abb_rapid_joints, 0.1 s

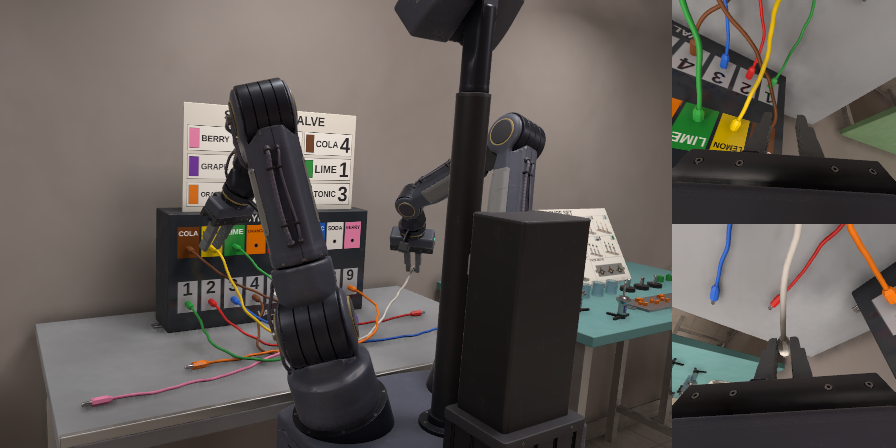R joints -4 16 -5 106 -59 48 80, 501 -342 152, 36 -38 -85, 72 69 0, 14. L joints -31 16 -16 97 -44 55 60, 527 215 238, 47 24 -85, -44 90 0, 29. Torso joints 501. Base. Camera -673 622 475, 85 -51 -14, -51 -86 5
T_ROB_R: MoveAbsJ [-4.1,16.1,-4.9,105.9,-58.9,47.6,79.8], vmax, fine, tool0;
T_ROB_R: g_MoveTo 14.5;
T_ROB_L: MoveAbsJ [-30.9,15.8,-15.7,96.9,-44.1,54.6,59.9], vmax, fine, tool0;
T_ROB_L: g_MoveTo 29.5;
Set_torso [501.2];
Set_base [0.0,0.0,0.0];

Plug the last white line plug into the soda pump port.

T_ROB_R: MoveAbsJ [-4.9,13.1,-1.6,104.4,-54.6,48.8,68.8], vmax, fine, tool0;
T_ROB_R: g_MoveTo 0.4;
T_ROB_L: MoveAbsJ [-33.4,14.3,-17.8,100.7,-47.4,57.6,71.0], vmax, fine, tool0;
Set_base [0.1,0.0,0.0];
